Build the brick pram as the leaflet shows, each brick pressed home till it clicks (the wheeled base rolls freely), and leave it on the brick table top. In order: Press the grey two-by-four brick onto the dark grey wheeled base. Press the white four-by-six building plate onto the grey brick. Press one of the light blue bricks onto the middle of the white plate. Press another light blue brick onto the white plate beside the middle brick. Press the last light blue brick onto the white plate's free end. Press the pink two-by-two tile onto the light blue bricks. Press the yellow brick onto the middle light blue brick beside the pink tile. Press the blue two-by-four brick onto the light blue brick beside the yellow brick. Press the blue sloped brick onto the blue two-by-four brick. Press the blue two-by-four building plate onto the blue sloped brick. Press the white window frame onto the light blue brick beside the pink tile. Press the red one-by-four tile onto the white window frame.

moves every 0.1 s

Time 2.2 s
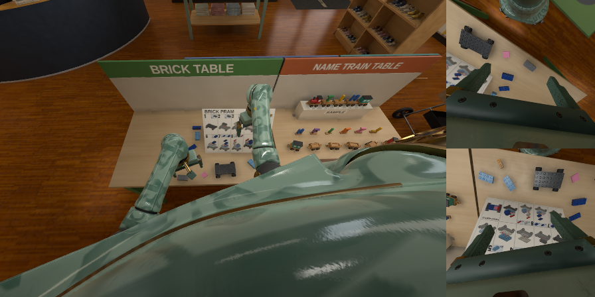C561 R531649355499600501407500462110e534607283 L459662308500600500408500462110e439609239

hold
L500499501
L500497505502502500500
L501492511504505500500e488496508
L501487517505508500500e479493514
L501484522507511499500e473489520
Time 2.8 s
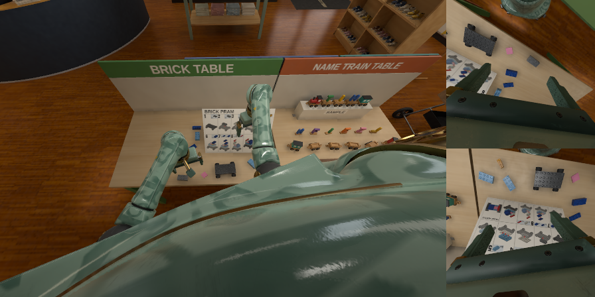C561 R531649355499600501407500462110e534607283 L460659312500600504405502468110e435608242

L499482524507513499500e468485523
L496480522507515500500e462479526
L491481519505515501500e457472527
R500499499 L484483514503515501500e454465527
L473486508500513502500e451459524
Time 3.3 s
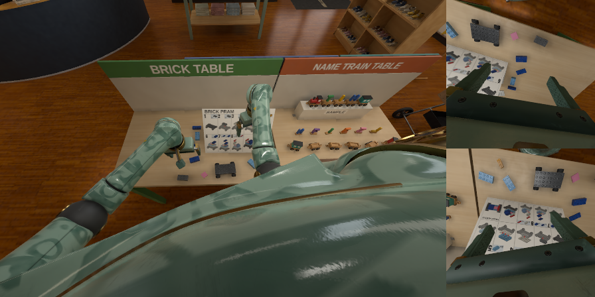C561 R531649355499600501407500462110e534607283 L456649323502599515400503494110e415595255

L463488502498510503500e451453520
L452488497496507503500e452448515
L444487493494503503500e455444509
L439486489493498502500e459444503
L437484486493493501500e463445497
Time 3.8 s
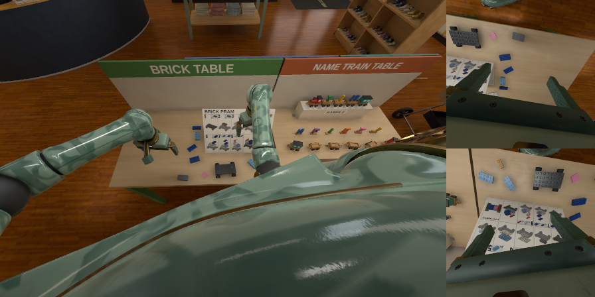C561 R531649355499600501407500462110e534607282 L432643322498600508400498504110e391569262

L438482485494490500500e468449491
L442481484495489500500e473453487
L449482484497488499500e478461485
L459484486498488498500e483469485
L468486488498490498500e488474488
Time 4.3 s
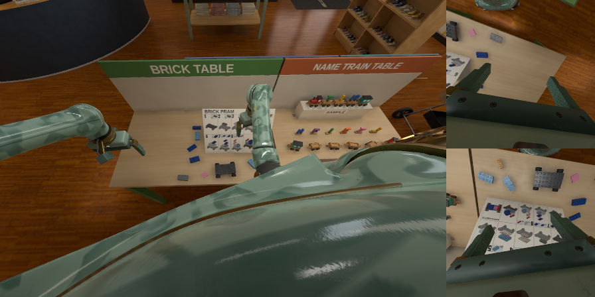C561 R531649355499600501407500462110e534607283 L405635315498600501401498487110e377546255

L477489491499493499500e492481491
L487493495500496500500e495489493
L495497498500498500500e499496499
hold
hold
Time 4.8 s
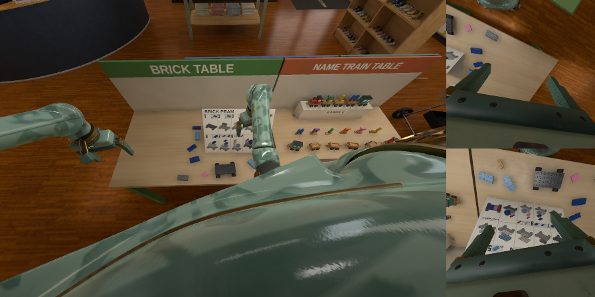C561 R531649355499600501407500462110e534607283 L397631312500600500403500477110e374541252

hold
Re513503502
R500499500e529506504
Re538505506
R501500500e538502507
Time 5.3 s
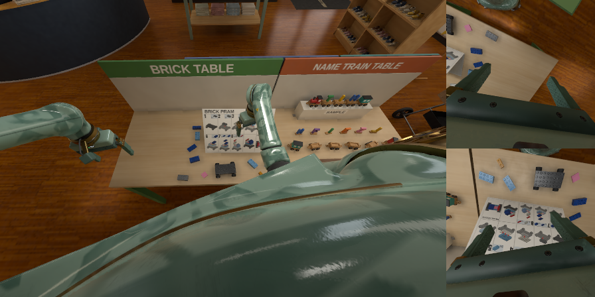C561 R531649355500600501407500462110e544609284 L397631312500600500403500478110e375541252

Re536500509
R500499500e533498509
R500495499e523497507
R500489499e513497506
R500479500e513496509
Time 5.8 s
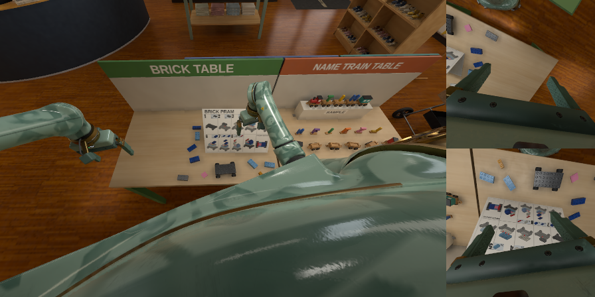C561 R531646355500600501407500462110e558608288 L397631312500600500403500478110e374541252

R500471500e517492514
R500466501e521489518 L500499500
R500467501e523486520
R501475500e519488516
R501484500e512492510
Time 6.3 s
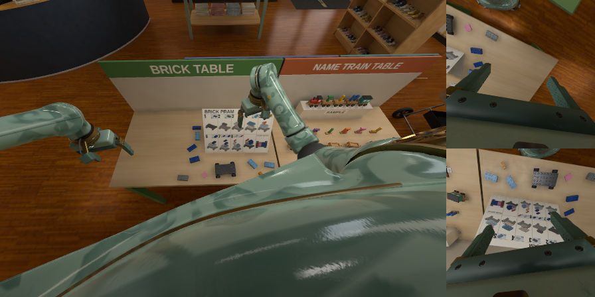C561 R531631355500600501407500462110e568602296 L397631312500600500403500478110e374541252

Re506496505
R499497499
R500499500
hold
hold
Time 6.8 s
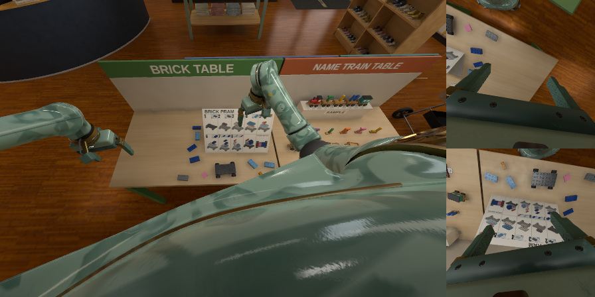C561 R531630355500600500407500462110e569601298 L397631312500600500403500478110e374541252

R501501500501499499500
R504502501502496497500
R507504503504493494500
R511506507506489491500
R514507509507484487500
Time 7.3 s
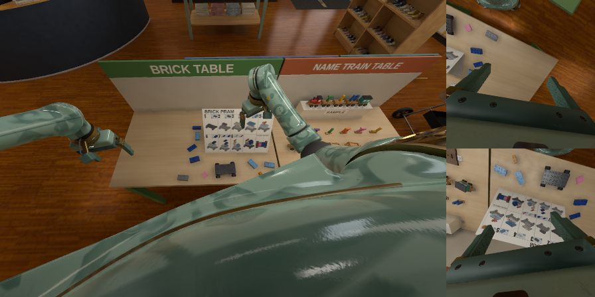C561 R534632357510599508414512451110e570601297 L397631312500600500403500478110e374541252

R518507512508479483500e503502496
R520506514509475479500e502503495
R519503516510471475500e504502494
R519499519510466470500e507501494
R516494521509462466500e507502493
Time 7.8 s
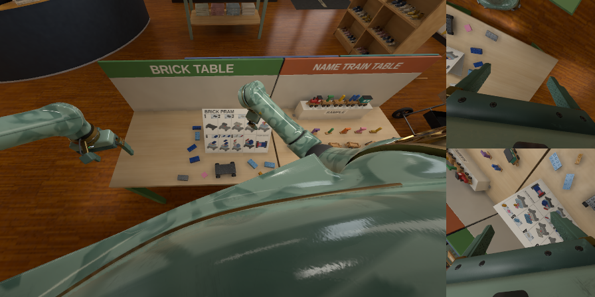C561 R545634366541583537464552422110e572602295 L397631312500600500403500477110e375541252

R509489521508459461500e508502493
R500484520507456456500e509502492
R487478518507453450500e509501492
R469464517511455446500e506499497
R452444516519464450500e497496510
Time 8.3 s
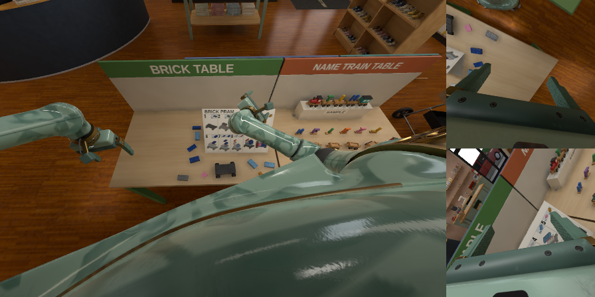C561 R537621376543531585572544447110e576603292 L397631312500600500403500478110e374541252

R442426514527475459500e489492522
R442419509533483466500e484489527
R448424505538487470500e484488525
R451434500541488472500
R448445492542487472500
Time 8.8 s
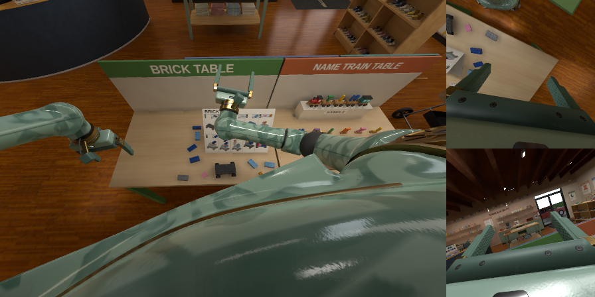C561 R509583379514453587599508489110e569598304 L397631312500600500403500478110e375541252

R440456482542485470500
R438469474540482471500e486489516
R457481473536477480500e495490512
R487489477528470493500e506490509
R511493482519464501500e514490508
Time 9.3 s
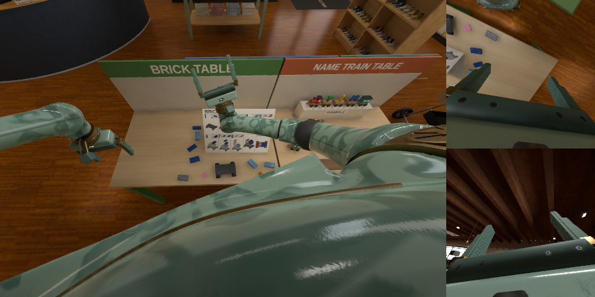C561 R489571367466414537594473522110e565593311 L397631312500600500403500478110e375541252

R520497484512460501500e517491506
R520502484508457496500e517491504
R516507482506456490500e516490505
R501505471512461481500e513484511
R475498450532474476500e505474521
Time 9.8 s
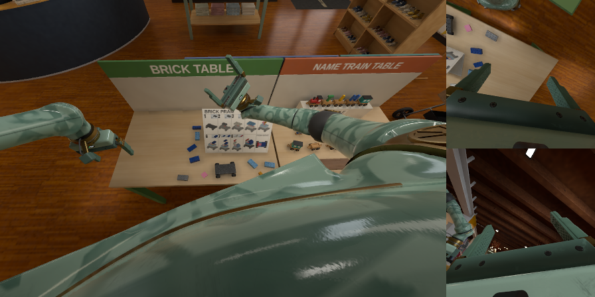C561 R493573354439422486551448568110e573587314 L397631312500600500403500478110e374541252

R459497433554486478500e498463529
R463508429568490486500e496457531
R480523438572489493500e497454528
R498535455570486498500e499453524
R512540473567482502500e499452520
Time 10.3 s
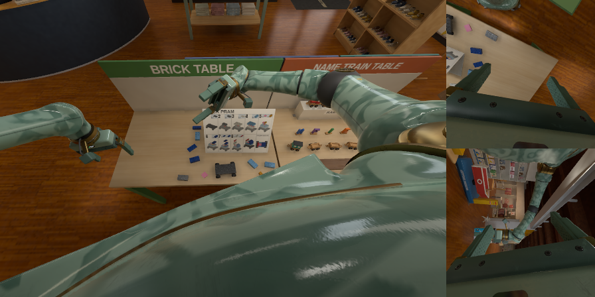C561 R481585324439499421533409476110e573566328 L397631312500600500403500478110e375541252

R522541491564479504500e502454515
R529537506560476504500e503455512
R532532519554473504500e504458508
R534526528549472503500e505460505
R534518534544471502500e506464502
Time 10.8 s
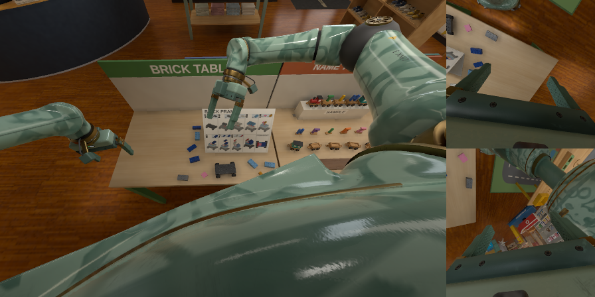C561 R497603331470573439563467430110e575544333 L397631312500600500403500478110e375541252

R533510537539472500500e505466501
R530504538534473499500e505469499
R527499537530474498500
R523495534526477497500
R520493530521480496500
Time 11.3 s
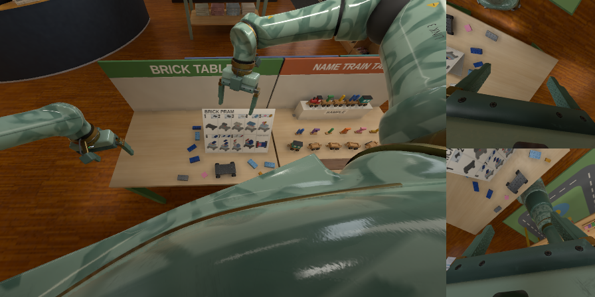C561 R512604350492598479590498457110e578530333 L397631312500600500403500477110e375541252

R517492525518483496500
R514492520514486497500e503484497
R510493516511489497500
R507495511507492498500
R504497506504496498500
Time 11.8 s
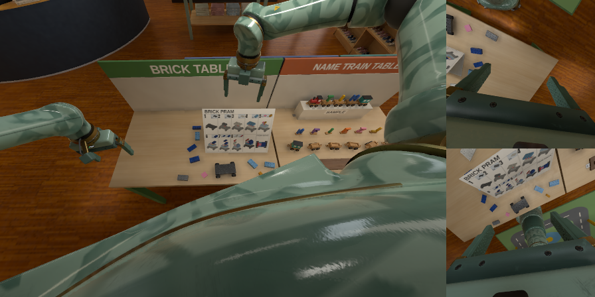C561 R517601360499600499597500478110e580523331 L397631312500600500403500478110e375541252

hold
hold
hold
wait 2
R500499498
hold
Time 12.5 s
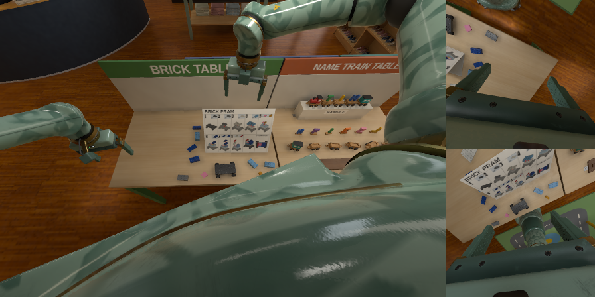C561 R518601360500600500598500478110e580523331 L397631312500600500403500478110e374541252

hold
hold
B500502498
B502508492
B504516484
R498500500500499500500 B507525475
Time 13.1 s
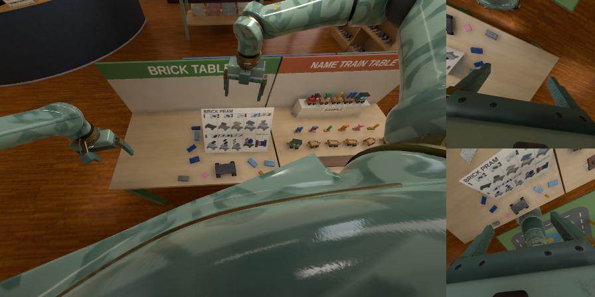C561 R517601360500600500598500478110e579523332 L396630312500600500403500477110e374541251

B509534467
R496499499 B511542459
R497499499 B513547453
B515552448
B516556444
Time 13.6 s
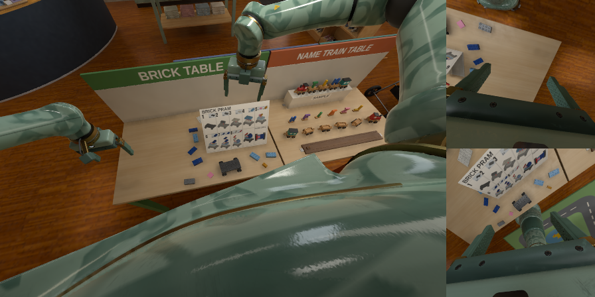C561 R517600360500600500598500479110e580523334 L397631312500600500403500477110e377541250

B517559441
B518561439
B518561439
B517560440
B516557443
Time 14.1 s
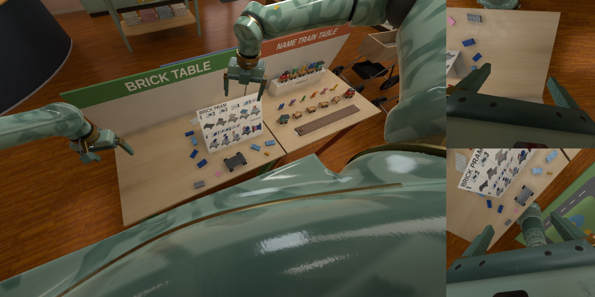C561 R518600360500600500598500479110e581523334 L397631312500600500403500478110e378541250

B515554447
B514549452
B512542457
B510535464
B507528473
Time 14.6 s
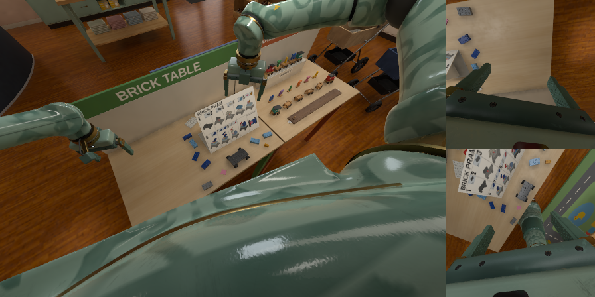C561 R518600360500600500598500479110e581523332 L397631312500600500403500478110e377541251

B505520481
B502510490
hold
hold
hold
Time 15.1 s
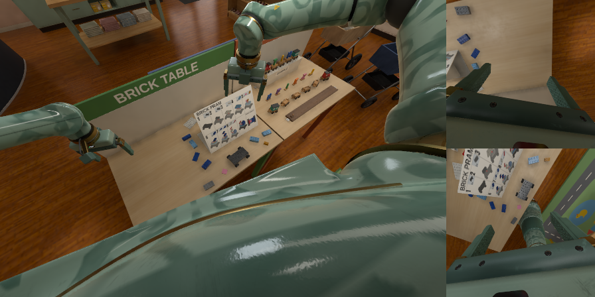C561 R517601360500600500598500479110e579523331 L397631312500600500403500478110e374541252

hold
hold
hold
hold
hold
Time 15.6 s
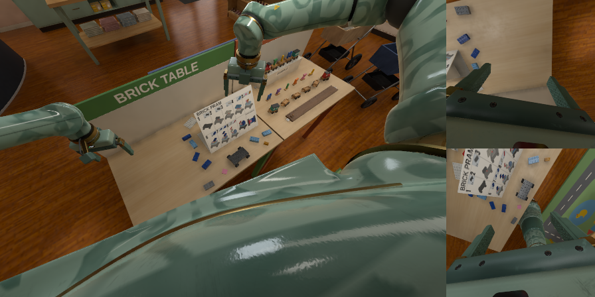C561 R518601360500600500598500479110e580523331 L397631312500600500403500478110e375541252

hold
R500501500 L500502500
R499505499e501508500 L500505499e499509498
R500509499e502514500 L500509499e499515497
R501513499e502518500 L500512499e499518497
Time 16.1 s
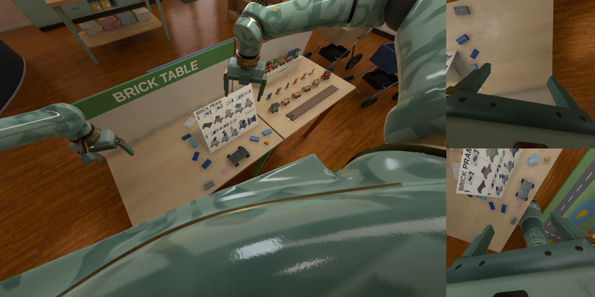C561 R518601360500600500598500479110e580523331 L397631312500600500403500477110e374542252

R501515500e502520500 L500515501e499520498
R501520500e501524500 L501520500e499524498
R500522500e501526500 L500522500e499527498
R499525499e501528501 L500525499e499529498
R500528499e501530501 L500528499e500530499
